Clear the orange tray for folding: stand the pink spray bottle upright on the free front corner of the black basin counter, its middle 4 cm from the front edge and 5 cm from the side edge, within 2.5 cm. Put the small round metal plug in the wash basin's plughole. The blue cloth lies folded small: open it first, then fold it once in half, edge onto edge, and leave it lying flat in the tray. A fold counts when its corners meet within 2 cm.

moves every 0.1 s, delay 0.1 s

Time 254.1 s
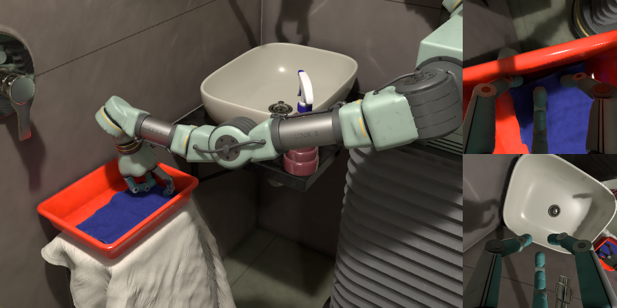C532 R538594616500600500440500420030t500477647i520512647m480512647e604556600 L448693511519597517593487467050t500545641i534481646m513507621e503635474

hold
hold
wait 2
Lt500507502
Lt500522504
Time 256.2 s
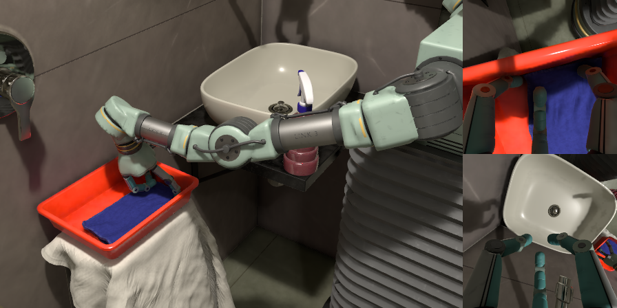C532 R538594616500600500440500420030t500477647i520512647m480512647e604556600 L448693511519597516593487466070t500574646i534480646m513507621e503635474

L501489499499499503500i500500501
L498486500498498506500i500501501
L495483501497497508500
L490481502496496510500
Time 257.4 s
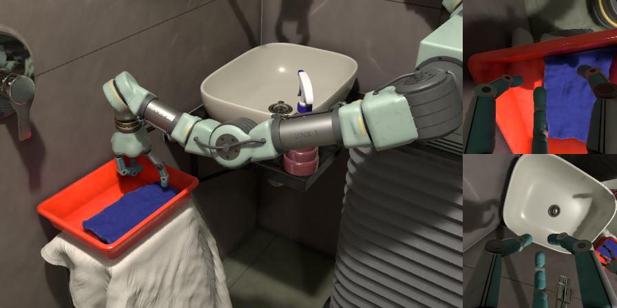C532 R538594616500600500440500420030t500477647i520512647m480512647e604556600 L440683512498600509597504474069t500574646i534480647m513507621e503635475

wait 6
L502497496500497500500t500496500i503498500m465480523
L502496493500494501500t500493500m450471525
L501493487500489501500t500493500m455474520
L501492482500485500500
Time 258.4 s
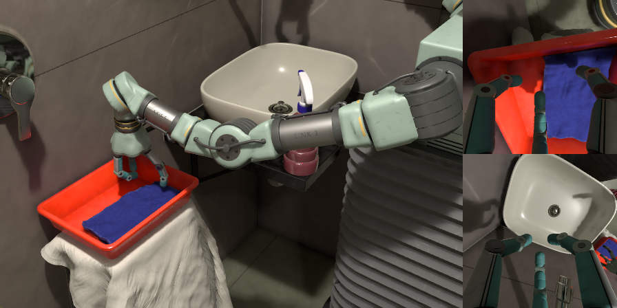C532 R538594616500600500440500420030t500477647i520512647m480512647e604556600 L440683511497600508598504479073t500569646i536479647m480488644e504637473

L500490478500482500500t500497500
L500491476500480500500t500495500
L498491476500479501500t500491500
L497492476500478500500t500487500
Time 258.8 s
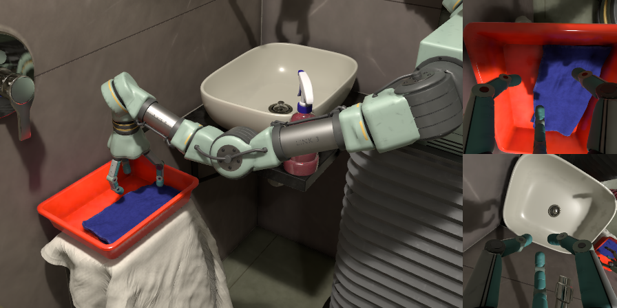C532 R538594616500600500440500420030t500477647i520512647m480512647e604556600 L439680503495600508600505500083t500563647i537478647m463479647e504640469

L496492476500479500500t500485500
L495493477500479500500t500487500
L493494477500479500500t500498500i496503499m504502499
L492495478500479501500t500489498i483510495m517510495
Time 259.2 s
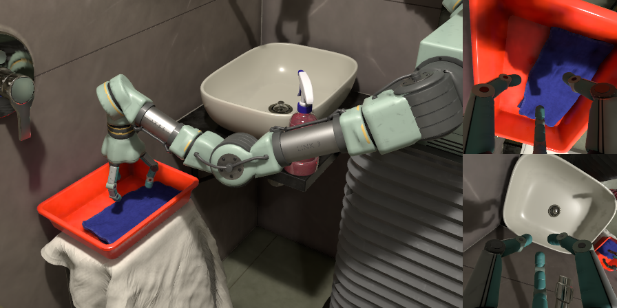C532 R538594616500600500440500420030t500477647i520512647m480512647e604556600 L437678495493600507597505526072t500547647i537478647m463479647e503641466

L490496477500479501500t500496499i497502499m503502499
L489497478500479501500t500497500i505497501m495497501
L489497478500479500500
L489497478500479500500
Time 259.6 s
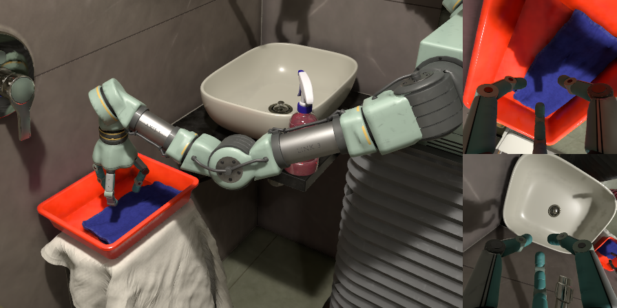C532 R538594616500600500440500420030t500477647i520512647m480512647e604556600 L433677487491600505587505549063t500542646i533481646m467481646e502639463

L488497478500478501500
L488497478499479501500
L489498479500480501500
L490497481500481501500
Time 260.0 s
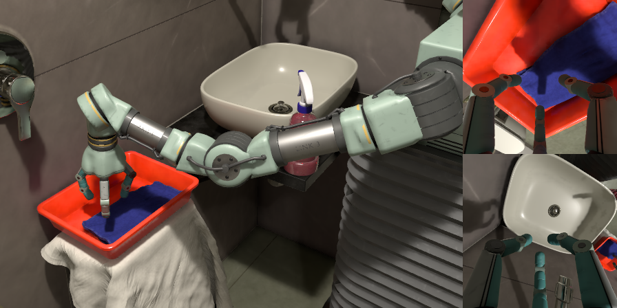C532 R538594616500600500440500420030t500477647i520512647m480512647e604556600 L428677480490600502571506570069t500543646i537479646m463479646e500635460

L493498484500484500500
L496498489500489500500
L499497493500494500500
hold
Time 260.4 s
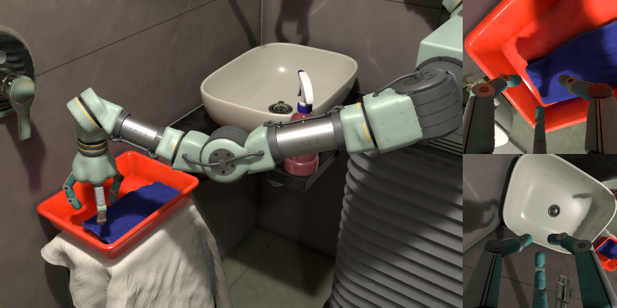C532 R538594616500600500440500420030t500477647i520512647m480512647e604556600 L425677474490600500558505581069t500543646i537479646m463479646e499631459

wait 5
L503498501
hold
hold
L502498501500497501500t500495500i496502500m504502500
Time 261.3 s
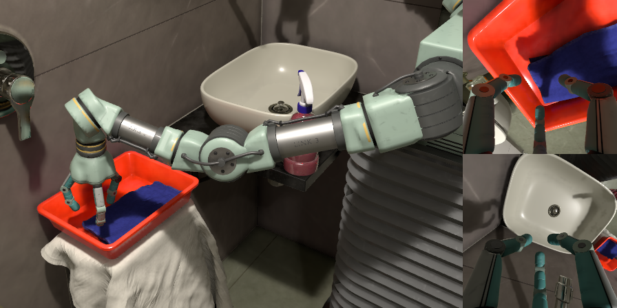C532 R538594616500600500440500420030t500477647i520512647m480512647e604556600 L425677474490600500557505582069t500543646i537479646m463479646e499631459

L501499502501494501500
L500500503501489501500t500495500i496502500m504502500
L499501504502485501500i496502500m504502500
L499502505502482501500t500486497i483510495m517510495
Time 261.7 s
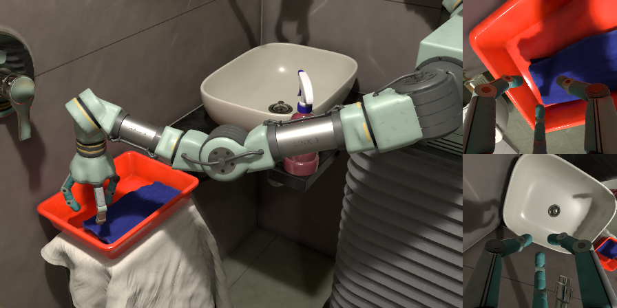C532 R538594616500600500440500420030t500477647i520512647m480512647e604556600 L424678475489599500550505587060t500538646i533481646m467481646e499631460

L499502505503480502500t500495499i494504499m505503499
L499502505503479502500t500501501i502499501m498499501
L498502506503479502500
L498502506503479501500t500504501
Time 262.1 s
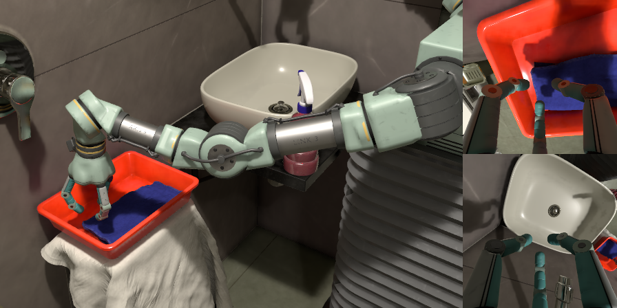C532 R538594616500600500440500420030t500477647i520512647m480512647e604556600 L423679477488599501528503596048t500533646i527484646m472484646e499630461

L498502506503479502500
L498502505503479502500
L498503505503479502500
L498502505503479502500
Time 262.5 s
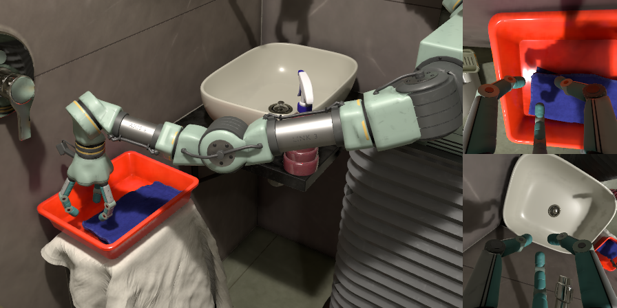C532 R538594616500600500440500420030t500477647i520512647m480512647e604556600 L421681479486599501503500600055t500536647i531482647m470482647e498628463

L499502506503480501500
L499502506503481501500
L499502505502482501500
L500501504502485502500
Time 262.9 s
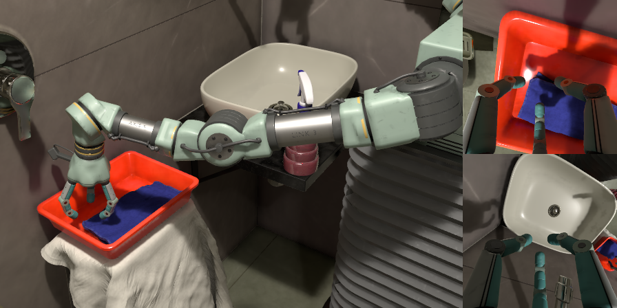C532 R538594616500600500440500420030t500477647i520512647m480512647e604556600 L419682481484599501479496598055t500536647i531482647m469482647e498624465

L502500502501489501500
L503499500501494501500
L503498500
hold
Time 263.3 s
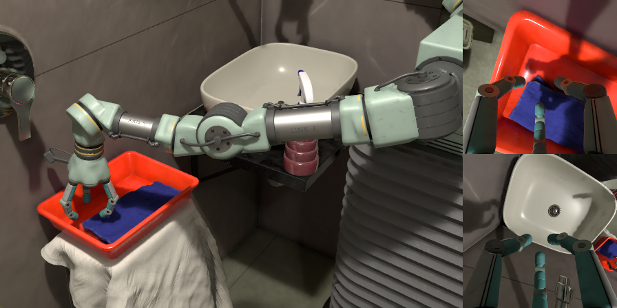C532 R538594616500600500440500420030t500477647i520512647m480512647e604556600 L418683482483599500467494594055t500536647i531482647m469482647e498624466

hold
hold
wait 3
L505497499
L506497498
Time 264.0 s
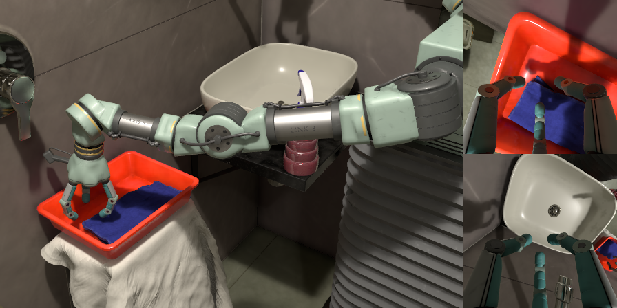C532 R538594616500600500440500420030t500477647i520512647m480512647e604556600 L418683482483599500467494594055t500536647i531482647m469482647e498624466

hold
hold
hold
hold
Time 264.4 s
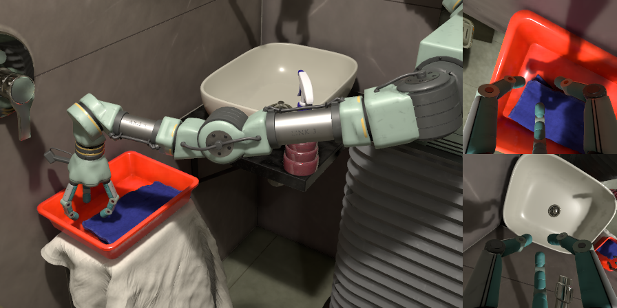C532 R538594616500600500440500420030t500477647i520512647m480512647e604556600 L419683481483599500467494594055t500536647i531482647m469482647e498626466

L505491499t500508500i507496500m493496500
L506483498t500516500i515492500m485492500
L509470497500502500500t500516500i514492500m486492500e500504497
L511459496500503500500t500510500e500503497
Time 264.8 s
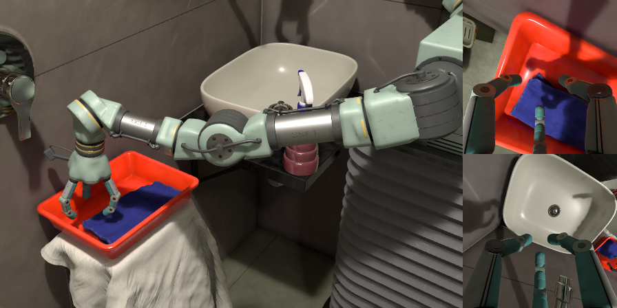C532 R538594616500600500440500420030t500477647i520512647m480512647e604556600 L420677481483599500468494594084t500551647i543475647m457475647e498628465

L515451494499504500500
L519448492499504500500e503503512
L524447490499505500500e507502526
L527448487499505500500e509497539
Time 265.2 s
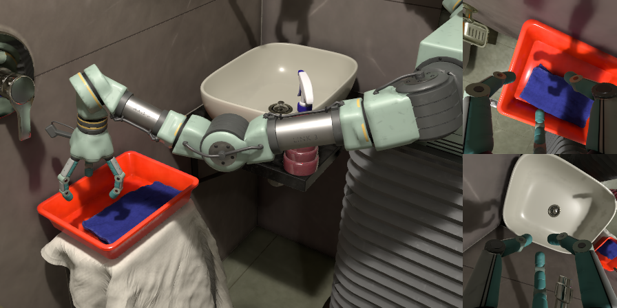C532 R538594616500600500440500420030t500477647i520512647m480512647e604556600 L425662479482598501472494596089t500553647i545474647m455474647e500630468

L530452486499504500500e510490546
L530458486498503499500e510483545
L526467489498503499500e508481536
L519475492e506483525
